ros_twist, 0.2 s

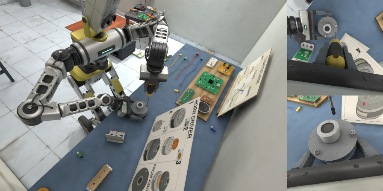R 439 -52 805, 56 66 -50, 76 -65 -1, 92. L 473 -34 1003, 0 0 -100, 73 68 0, 33. Base. Camera 749 -440 1538, -39 51 -77, 71 69 10

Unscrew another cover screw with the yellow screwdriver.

right_twist: {linear: {x: 0.000, y: 0.000, z: 0.000}, angular: {x: 0.00, y: 0.00, z: 0.00}}
right_gripper: {position: 0.088}
left_twist: {linear: {x: -0.036, y: 0.036, z: 0.000}, angular: {x: -0.01, y: 0.03, z: -2.19}}
left_gripper: {position: 0.018}
cmd_vel: {linear: {x: 0.000, y: 0.000}, angular: {z: 0.00}}
